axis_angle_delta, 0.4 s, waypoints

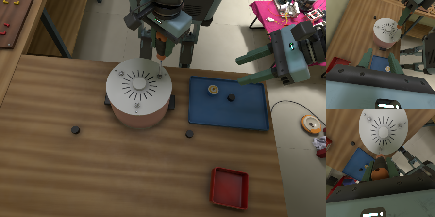R 346 -28 283, 0 0 -100, -59 -81 0, 33. L 425 165 323, 1 -71 -71, -100 -1 -1, 46. Base. Camera 718 -31 730, -40 4 -92, -7 100 7

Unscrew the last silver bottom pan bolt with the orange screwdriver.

right position: 0.0 0.0 -0.3; rotation: 0.00 0.00 1.00 42.4; gripper: 0.0
left position: 0.0 0.0 0.0; rotation: -0.03 0.06 -1.00 0.1
base: 0.0 0.0 0.0
